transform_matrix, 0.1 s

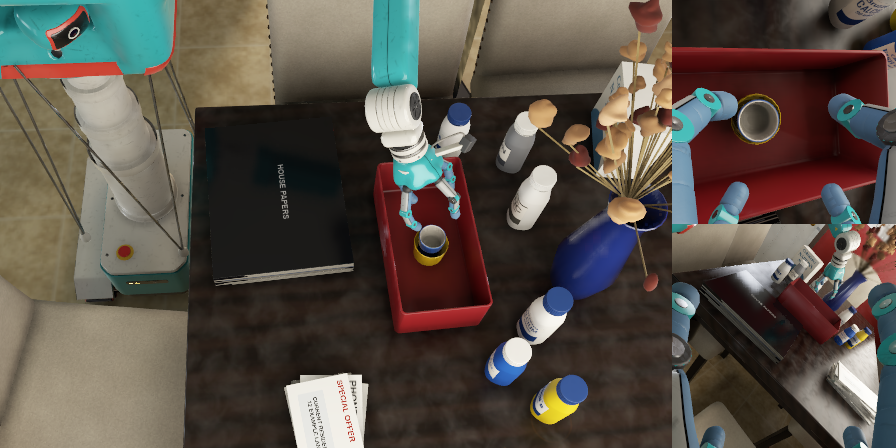R 455 -117 312, -28 93 -24, 96 26 -9, 126, tips 0 -73 123, 72 0 123, 0 72 123, -72 0 123. L 434 663 180, 32 37 -87, 59 64 49, 76, tips 0 45 123, 47 0 124, 0 -45 123, -47 0 124. Camera 970 441 1219, -44 5 -90, 6 100 2
right matrix: 0.024 0.961 -0.276 0.455 0.254 0.261 0.931 -0.117 0.967 -0.093 -0.237 0.312; gripper: 0.126; thumb: 0.000 -0.073 0.123; index: 0.072 0.000 0.123; middle: 0.000 0.072 0.123; ring: -0.072 0.000 0.123
left matrix: -0.736 0.594 0.325 0.434 0.677 0.637 0.370 0.663 0.013 0.492 -0.870 0.180; gripper: 0.076; thumb: 0.000 0.045 0.123; index: 0.047 0.000 0.124; middle: 0.000 -0.045 0.123; ring: -0.047 0.000 0.124

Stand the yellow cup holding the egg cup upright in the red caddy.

right matrix: 0.024 0.961 -0.276 0.455 0.254 0.261 0.931 -0.117 0.967 -0.092 -0.238 0.312
left matrix: -0.736 0.591 0.329 0.433 0.676 0.634 0.375 0.660 0.013 0.499 -0.866 0.184; middle: 0.000 -0.045 0.124
